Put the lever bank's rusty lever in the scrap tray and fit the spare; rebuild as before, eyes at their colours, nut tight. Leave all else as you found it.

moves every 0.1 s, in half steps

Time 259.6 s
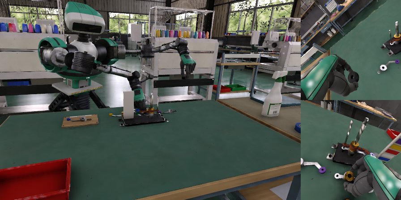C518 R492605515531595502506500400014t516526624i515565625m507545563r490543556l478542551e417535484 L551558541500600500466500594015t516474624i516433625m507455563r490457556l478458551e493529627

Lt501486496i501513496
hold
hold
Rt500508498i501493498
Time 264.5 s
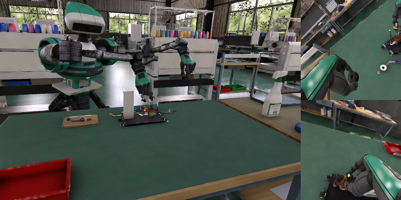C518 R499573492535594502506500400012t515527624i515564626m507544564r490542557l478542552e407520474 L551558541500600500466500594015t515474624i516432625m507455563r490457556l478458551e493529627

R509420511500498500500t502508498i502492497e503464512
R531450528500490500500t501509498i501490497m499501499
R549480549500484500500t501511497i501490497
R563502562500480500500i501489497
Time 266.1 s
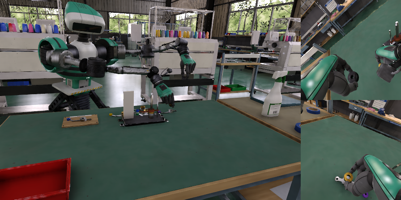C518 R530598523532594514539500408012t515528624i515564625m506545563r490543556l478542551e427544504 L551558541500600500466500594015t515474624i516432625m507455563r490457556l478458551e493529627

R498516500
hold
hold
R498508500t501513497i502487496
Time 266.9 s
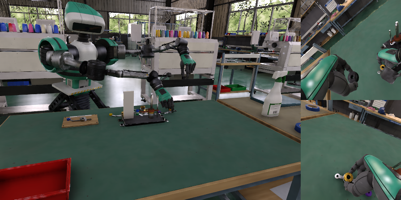C518 R530603523533593514539500408013t515527624i515565625m506545563r490543556l478542551e426546505 L551558541500600500466500594015t515474624i516432625m507455563r490457556l478458551e493529627

R500492500t500499500i500502500
R500462500t500498500i500502500
R500430500t500494500i500506500m500500502r500499501l500499501
R500408500t500493500i500508500m500501504r500499502
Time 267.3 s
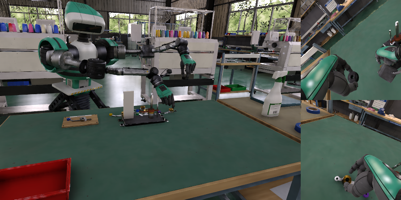C518 R530595523533593514539500408018t515524624i515568625m506545563r490543556l478542551e426543503 L551558541500600500466500594015t515474624i516432625m507455563r490457556l478458551e493529627

R500400500m500498507r500498506l501498505e503450490
R498398498m500498507r500499504l501499504e503446490
R492400494m500498506r500499507l501499506
R475410477500506500500i500501500m500500504r500499505
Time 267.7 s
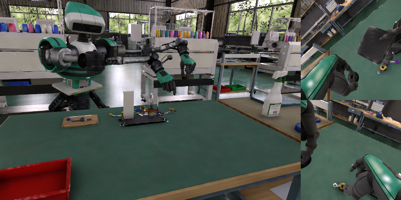C518 R529574523533593514539500408025t515519624i515575625m506543572r490541562l479540556e426533500 L551558541500600500466500594015t515474624i516432625m507455563r490457556l478458551e493529627

R458424460500514500500r500499503l500500503
R443450445500520500500r500500502
R434474434500522502500r500500501l500500501e463486436
R428486430500524502500e458492434
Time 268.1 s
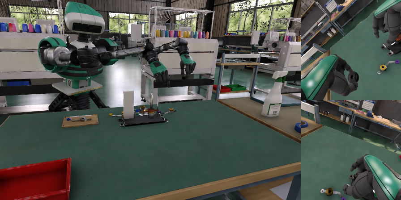C518 R518562511535593509527500404026t515519624i515576625m506544574r490540566l478539559e421528489 L551558541500600500466500594015t515474624i516432625m507455563r490457556l478458551e493529627

R426492430500524502500e455498437
R428494432500524502500e453500443
R433500436500522502500e453502449
R450522453500516502500
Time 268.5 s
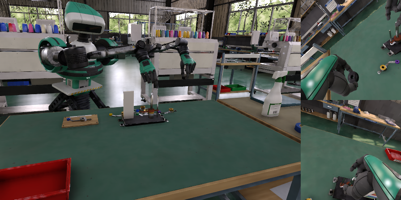C518 R503560496536593503510500401026t515519624i515576625m506544574r490540566l478539559e411528476 L551558541500600500466500594015t515474624i516432625m507455563r490457556l478458551e493529627

R469550472500510502500
R487576487
R496594496
R498600500e496540500
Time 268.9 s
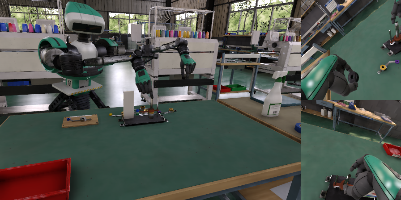C518 R500575492535594502506500400026t515519624i515576625m506544574r490540566l478539559e408535473 L551558541500600500466500594015t515474624i516432625m507455563r490457556l478458551e493529627

R498594500t500501500i500498500e498536502
R498576500t500504500i500496500e498532502
R498554500t500501500i500499500e500524502
R498526500t500504500i500496500
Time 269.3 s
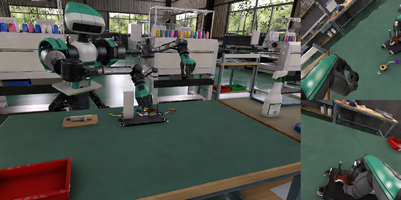C518 R499592492535594502506500400023t515521624i515573625m506544574r490540566l478539559e407542473 L551558541500600500466500594015t515474624i516432625m507455563r490457556l478458551e493529627

Rt500499500i500501500
Ri500501500
R500500500t500501500i500498500
R500500500t500504500i500496500
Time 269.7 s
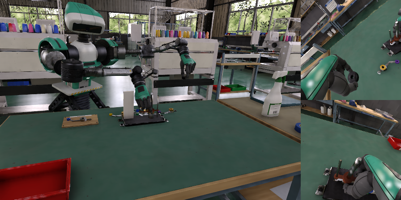C518 R499593492535594502506500400021t515521624i515572625m506544574r490540566l478539559e407542473 L551558541500600500466500594015t515474624i516432625m507455563r490457556l478458551e493529627

Ri500496500
Rt500503500i500496500
Rt500498500i500496500
Ri500495500
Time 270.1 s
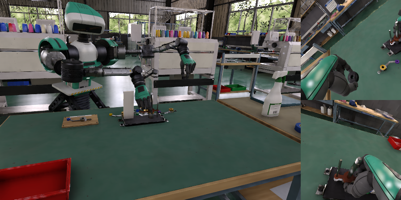C518 R499593492535594502506500400018t515523624i516567625m506544574r490540566l478539559e407542473 L551558541500600500466500594015t515474624i516432625m507455563r490457556l478458551e493529627

Ri500495500
Ri500495500
Rt500503500i500497499
Rt501510499i501492497m500500498r500500498l501500498
Rt501515497i502486495m500500497r500500497
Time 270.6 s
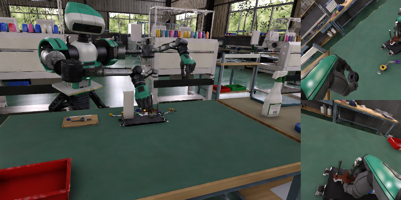C518 R499593492535594502506500400016t515523624i516564625m506544573r490540566l479539559e407542473 L551558541500600500466500594015t515474624i516432625m507455563r490457556l478458551e493529627

Rt501515497m500500497r500500497l501500497
Rt501515497i502485496m500500497r500500497
Rm500500497r500500497l500500498
Ri502485495m500500497r500500497l500500498
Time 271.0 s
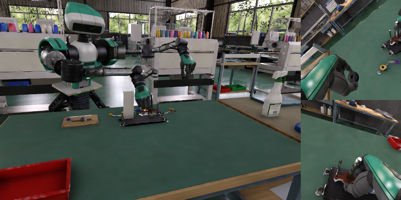C518 R499593492535594502506500400014t515525624i516564625m506544569r490540562l479539556e407542473 L551558541500600500466500594015t515474624i516432625m507455563r490457556l478458551e493529627

Rm500500497r500500497l500500498
hold
R500494502m500500497r500501497l500501498
R500462502
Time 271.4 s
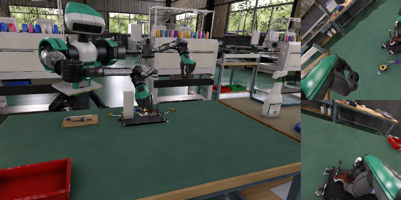C518 R499593492535594502506500400015t515524624i515564625m506544566r491540559l479540553e407542473 L551558541500600500466500594015t515474624i516432625m507455563r490457556l478458551e493529627

R500426502500502500500m500500497l500501498
R500404500m500501498r499501499e502456498
R500396500e504452500
R500394500500502500500e504452502
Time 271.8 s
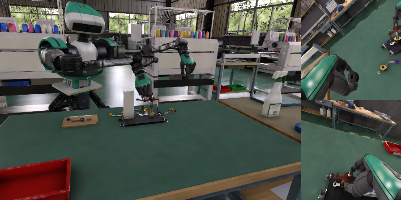C518 R499574492535594501505500400015t515525624i515564625m506545563r490541557l478541552e408534473 L551558541500600500466500594015t515474624i516432625m507455563r490457556l478458551e493529627

R496406494r500501499l500501499e500458500
R482434471
R463464446
R448486425
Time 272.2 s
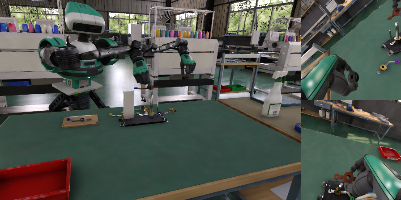C518 R496560486535594501504500400015t515524624i515564625m506545563r490542556l478542551e404528469 L551558541500600500466500594015t515474624i516432625m507455563r490457556l478458551e493529627

R441494415e425500450
R439498413e420500454
R441498415500500502500e422502462
R441500415e422504468
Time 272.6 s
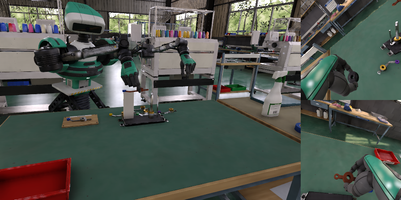C518 R483559467535594501504500400015t515524624i515564625m506545563r490542556l478542551e387529459 L551558541500600500466500594015t515474624i516432625m507455563r490457556l478458551e493529627

R439498413500500502500e421502474
R439500413e419504478
R439498413e423502484
R439500415500500502500
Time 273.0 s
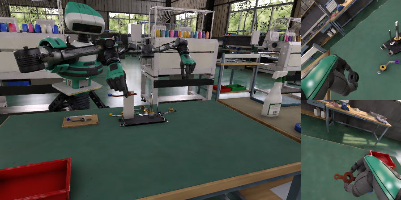C518 R470560448534594501504500400015t515524624i515564625m506545563r490542556l478542551e370530454 L551558541500600500466500594015t515474624i516432625m507455563r490457556l478458551e493529627

R441496413
R441498413
R439498413
R439498415
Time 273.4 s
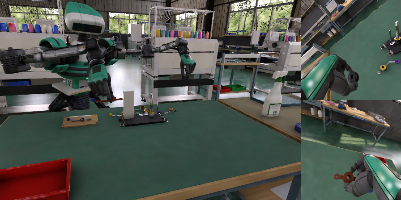C518 R458559429533594502504500400015t515524624i515564625m506545563r490542556l478542551e356531453 L551558541500600500466500594015t515474624i516432625m507455563r490457556l478458551e493529627

R439498415498500502500e446496505
R439498415e454494505
R439498413e460498506
R439500413e466502506
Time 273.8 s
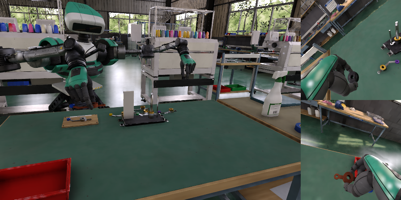C518 R445559410532595501505500400015t515524624i515564625m506545563r490542556l478542551e346530454 L551558541500600500466500594015t515474624i516432625m507455563r490457556l478458551e493530627

R441498413e472500506
R439498415
R439496415
R439498415498498502500
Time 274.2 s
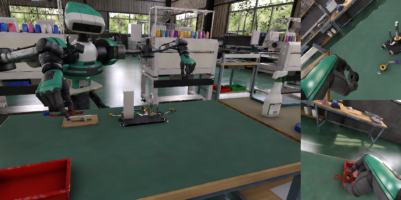C518 R432559391532595502505500400015t515524624i515564625m506545563r490542556l478542551e341530455 L551558541500600500466500594015t515474624i516432625m507455563r490457556l478458551e493529627

R439500413
R441510415
R444522423
R457544440
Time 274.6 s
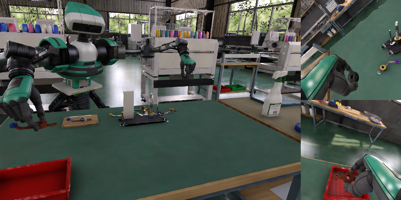C518 R420562372531595502506500400015t515524624i515564625m506545563r490542556l478542551e342531455 L551558541500600500466500594015t515474624i516432625m507455563r490457556l478458551e493529627

R470566458
R485588479
R492598492498502502500e498518502
R496596498e500516502
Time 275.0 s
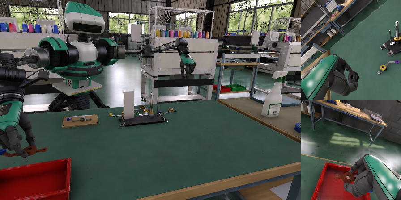C518 R416580366530595502506500400015t515524624i515564625m506545563r490542556l478542551e343535455 L551558541500600500466500594015t515474624i516432625m507455563r490457556l478458551e493529627

R498582502e502516500
R500548502
R500514502t501515496i502486496r500501500
R500498500
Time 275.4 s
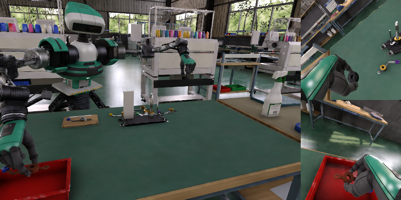C518 R416591366530595501505500400015t515524624i515564625m506545563r490542556l478542551e343537455 L551558541500600500466500594015t515474624i516432625m507455563r490457556l478458551e493529627

hold
hold
R516498499500498500500
R530504498500496500500
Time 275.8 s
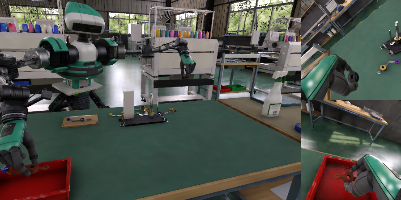C518 R417591366530595501506500400015t515525624i515565625m506545563r490543556l478542551e345538455 L551558541500600500466500594015t515474624i516432625m507455563r490457556l478458551e493529627

R524526499
R508548500
R498550500
R498536500
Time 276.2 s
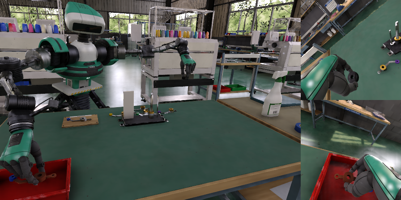C518 R420599366530595502507500400015t515525624i515565625m506545563r490543556l478542551e349541454 L551558541500600500466500594015t515474624i516432625m507455563r490457556l478458551e493529627

R500524500
R500516500
hold
hold
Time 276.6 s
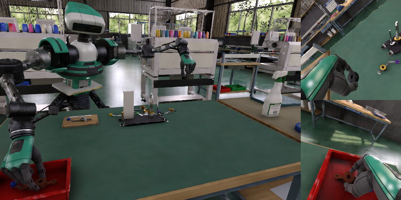C518 R420603366530595502507500400015t515525624i515565625m506545563r490543556l478542551e350542454 L551558541500600500466500594015t515474624i516432625m507455563r490457556l478458551e493529627

hold
Rt500507498i501492498
Rt500501500i500499500
R500496502t500499500i500501500
R500490502t500499500i500502500
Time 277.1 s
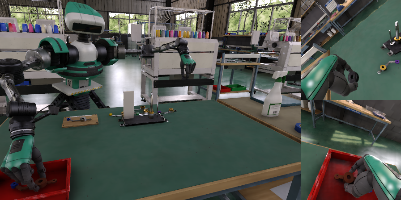C518 R420603366530595502507500400017t514523624i515566626m506545563r490543556l478542551e349542454 L551558541500600500466500594015t515474624i516432625m507455563r490457556l478458551e493529627

R500462500t500498500i500502500
R498430500t500498500i500502500
R498408500t501494500i500508500m500499504r500498503l500499503
R502398502t501496500m500500506r500497504
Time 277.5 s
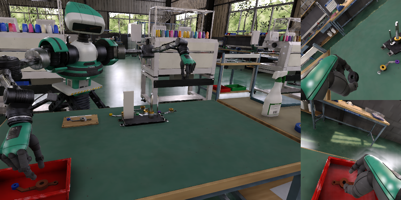C518 R420590366530595502507499400022t514520624i515570626m506545564r490542557l478541551e347538454 L551558541500600500466500594015t515474624i516432625m507455563r490457556l478458551e493529627

R502396502m500500506r500500505l501498506e496466498
R500396502m500500506r500499503l500499504
R501398514m500499505r500500502l500500503
R500406532502500498500m500499504r500500502l500500502
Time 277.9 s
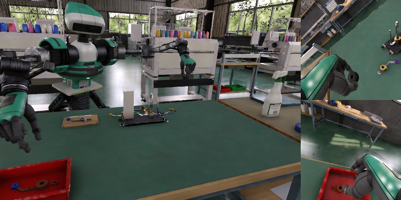C518 R421568367530595501507499400027t515518624i515575625m506544572r490541562l478540557e346532454 L551558541500600500466500594015t515474624i516432625m507455563r490457556l478458551e493529627

R497428558502500496500m500500502r500500502
R493454584500500496500r500500502
R493478598500500496500r500500502l501500501
R494494602502500496500r500500502
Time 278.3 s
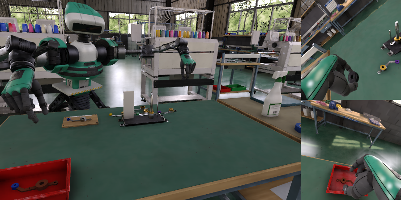C518 R419556383533594501506499400027t515518624i515575625m506544574r490541564l478540558e333530457 L551558541500600500466500594015t515474624i516432625m507455563r490457556l478458551e493529627

R497500598502498496500
R495502586502498496500r500499501l500499501
R497504552
R499502518
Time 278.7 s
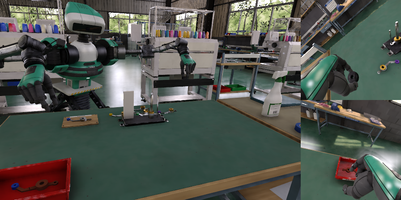C518 R418556400535594501506499400027t515518624i515575625m506544574r490540566l479539560e323530462 L551558541500600500466500594015t515474624i516432625m507455563r490457556l478458551e493529627

hold
R500502500
hold
R502500500 B500501499
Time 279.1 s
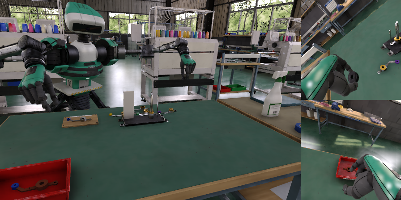C518 R418557401535594502507499400027t515518624i515575625m506544574r490540566l478539560e323530462 L551558541500600500466500594015t515474624i516432625m507455563r490457556l478458551e493529627

R504500498 L498498504 B500502498
R508498496500498500500 L498500506500498500500 B500503496
R510498497 L500500508 B500504494
R510500495500496500500 L497498510500498500500 B500506492
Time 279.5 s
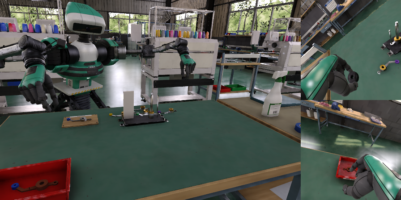C518 R418557400535594502506500400027t515518624i515575625m506544574r490540566l478539560e324530463 L551558541500600500466500594015t515474624i516432625m507455563r490457556l478458551e494530628

R512500495 L495498512500496500500 B500507491
R516498495500496498500 L495498512500494500500 B500509490
R521498491500496498500 L495500514 B500510488
R523498489500494500500 L497500516500496500500 B500511486
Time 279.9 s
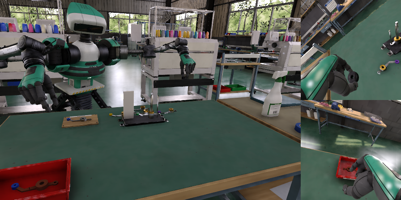C518 R418557401536593502507500400027t515518624i515575625m506544574r490540566l478539560e325531466 L550558541500600500466500594015t515474624i516432625m507455563r490457556l478458551e497530630

R523498489500494500500 L495500518500494500500 B501511485
R523500489500494500500 L495498518500492500500 B501512484
R525500487500494500500 L495498518500494502500 B500513483
R529500488498494500500 L493498520500494502500 B500515482
